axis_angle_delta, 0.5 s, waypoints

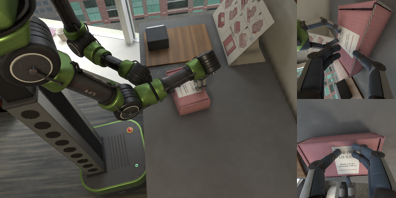R 567 -33 889, 0 0 -100, 5 -100 0, 26, tips 0 -22 146, 12 21 147, -12 20 147. L 455 -31 902, 83 15 -53, -52 -9 -85, 29, tips 0 24 146, 12 -22 147, -12 -22 147. Base. Camera 305 -640 1789, 2 55 -84, 97 -21 -11

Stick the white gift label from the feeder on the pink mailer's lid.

right position: -5.1 -0.1 1.0; rotation: -0.95 0.22 -0.21 0.1; gripper: 2.2; thumb: 0.0 0.2 -0.1; index: 0.0 -0.2 -0.1; middle: 0.0 0.0 -0.1
left position: -3.3 7.7 3.0; rotation: 0.97 0.08 0.22 0.1; gripper: 5.4; thumb: 0.0 1.2 0.0; index: 0.0 -1.2 0.0; middle: 0.0 -1.3 0.0
base: 0.0 0.0 0.0
